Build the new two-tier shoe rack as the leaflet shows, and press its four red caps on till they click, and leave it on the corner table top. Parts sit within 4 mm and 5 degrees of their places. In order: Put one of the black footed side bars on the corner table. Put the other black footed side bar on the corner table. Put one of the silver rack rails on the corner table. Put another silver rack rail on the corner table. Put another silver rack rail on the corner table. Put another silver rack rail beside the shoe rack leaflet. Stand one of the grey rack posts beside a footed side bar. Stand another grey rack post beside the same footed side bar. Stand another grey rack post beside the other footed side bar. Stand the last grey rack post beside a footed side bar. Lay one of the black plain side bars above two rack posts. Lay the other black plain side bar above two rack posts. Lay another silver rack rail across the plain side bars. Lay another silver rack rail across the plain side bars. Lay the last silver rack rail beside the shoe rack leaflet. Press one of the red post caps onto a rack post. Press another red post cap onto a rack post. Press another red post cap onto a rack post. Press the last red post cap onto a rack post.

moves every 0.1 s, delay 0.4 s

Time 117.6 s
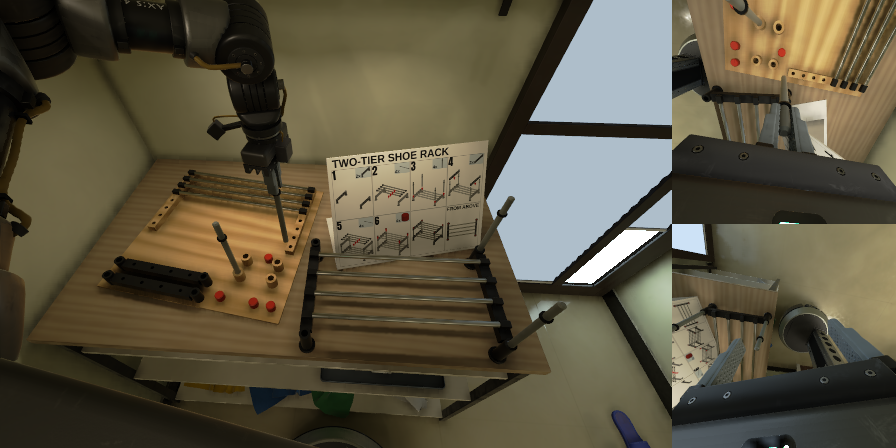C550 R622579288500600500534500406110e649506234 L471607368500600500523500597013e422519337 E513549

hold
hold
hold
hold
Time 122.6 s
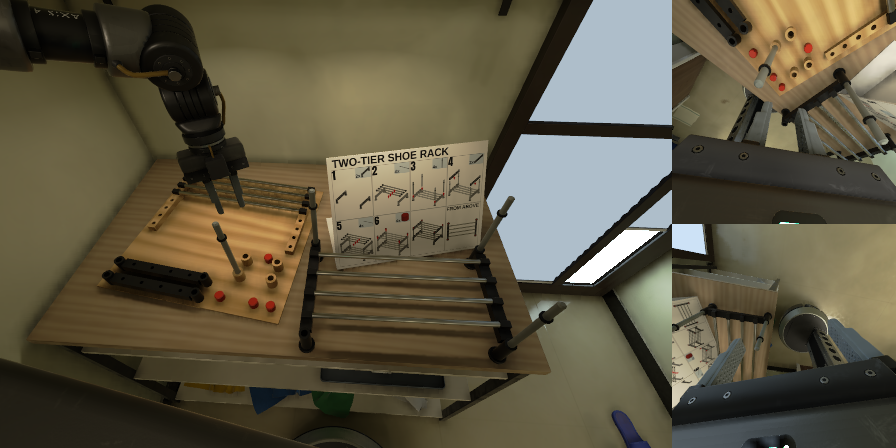C550 R621580288500600500534500406110e649506234 L445610354509597477591501542032e397520329 E513549

L497502499
L500500500500500500500
hold
hold
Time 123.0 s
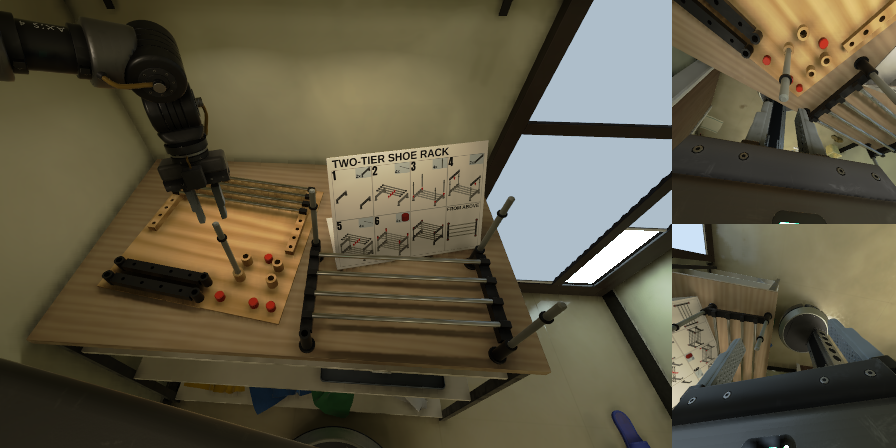C550 R621580288500600500534500406110e649506234 L438614351508596473596500529032e394521328 E513549

L500510499
L500521499e498517505
L500528500e496525506
L500528501e497526506
L500522500
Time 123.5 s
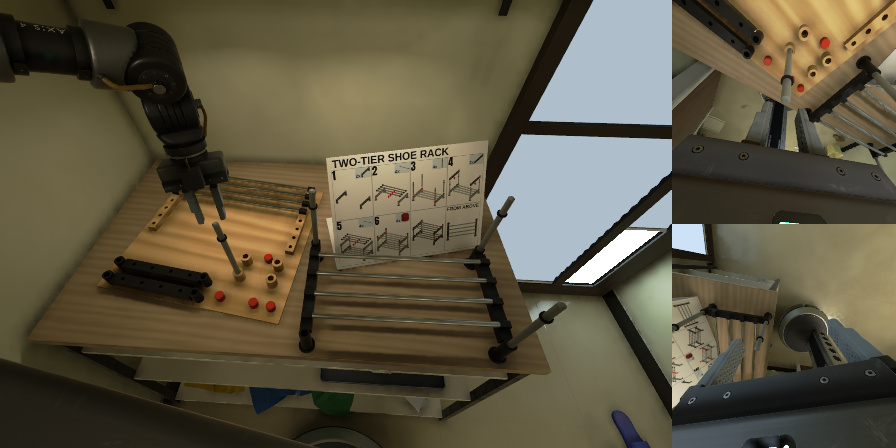C550 R621580288500600500534500406110e649506234 L438615351508596473596500528032e394522328 E513549

L500514499
L500507499
hold
L500500500
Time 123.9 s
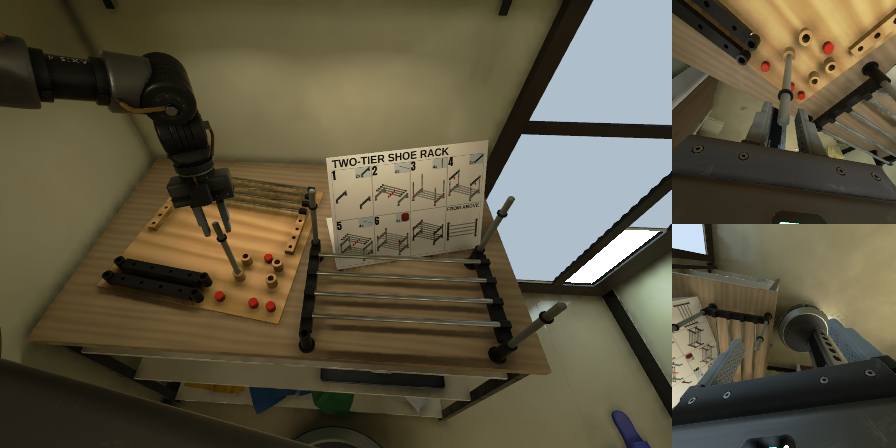C550 R621580288500600500534500406110e649506233 L438625351508596473596500529032e393530330 E513549

L500500500500500500468
hold
hold
hold
hold
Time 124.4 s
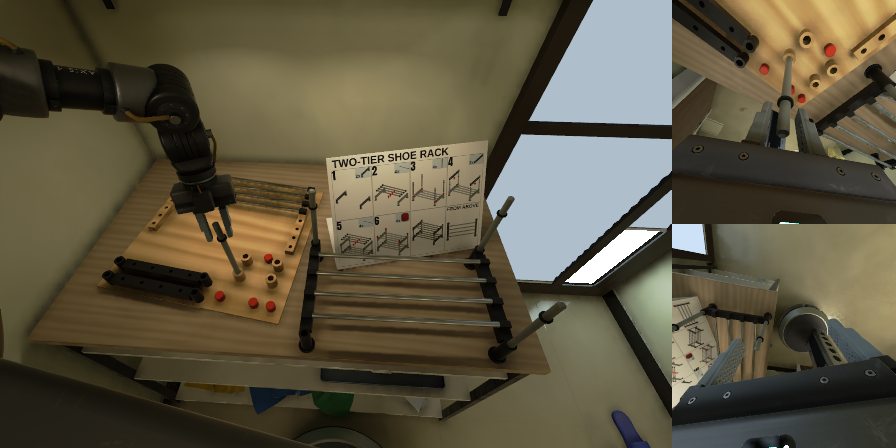C550 R621580288500600500534500406110e649506234 L438628351508596473596500529032e393532331 E513549

hold
hold
hold
L500494500
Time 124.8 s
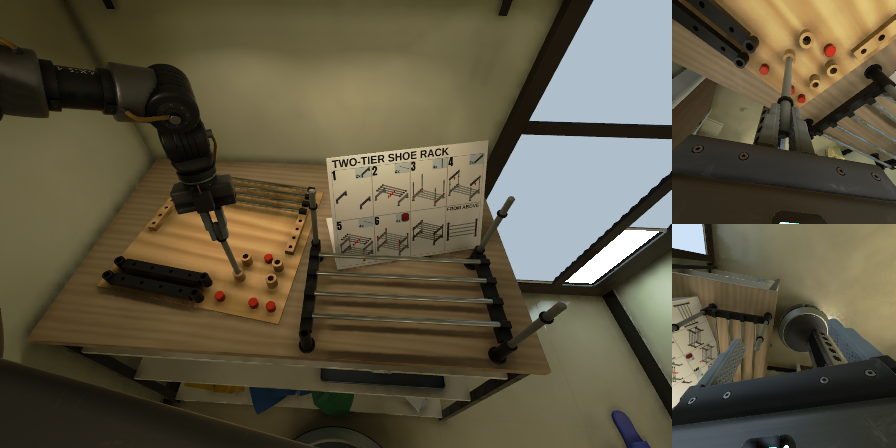C550 R621580288500600500534500406110e649506234 L438628351508596473596500529012e393532331 E513549

L500487500
L500479500
L502474498
L510477491
L519482482
L529484473
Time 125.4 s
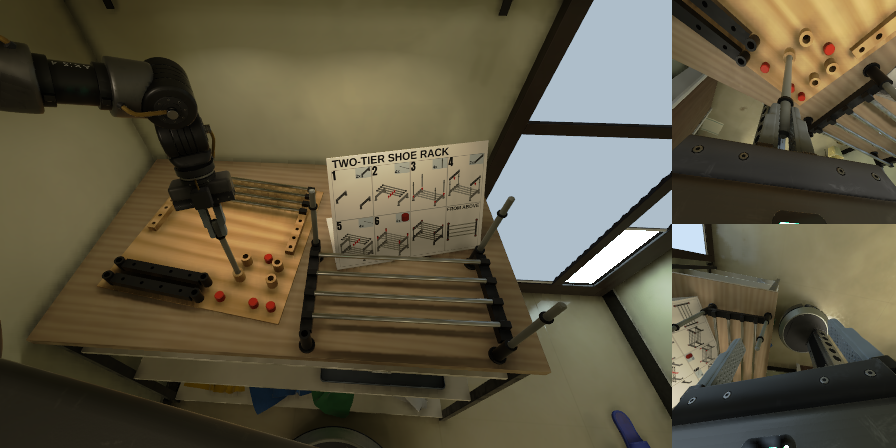C550 R621580288500600500534500406110e649506234 L438625351508596473596500529012e393531330 E513549

L534484468e507489501
L537486466e511489503
L537487466e515491505
L537488466e517491506
